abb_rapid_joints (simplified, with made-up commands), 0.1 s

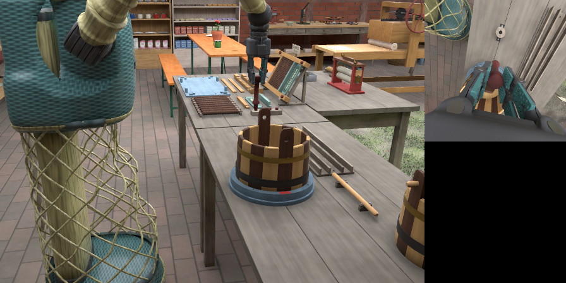R joints 141 27 33 115 -52 -53 -42, 660 -141 342, 0 1 -100, 100 7 0, 26. Torso joints 724. Base. Camera 329 -1619 666, 10 93 -36, 99 -11 1
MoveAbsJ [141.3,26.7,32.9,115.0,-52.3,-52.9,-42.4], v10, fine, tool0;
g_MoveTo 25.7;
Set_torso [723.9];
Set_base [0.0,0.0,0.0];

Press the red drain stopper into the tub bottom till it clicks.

MoveAbsJ [144.8,31.1,31.7,114.0,-51.3,-58.0,-47.0], v400, fine, tool0;
g_MoveTo 0.0;
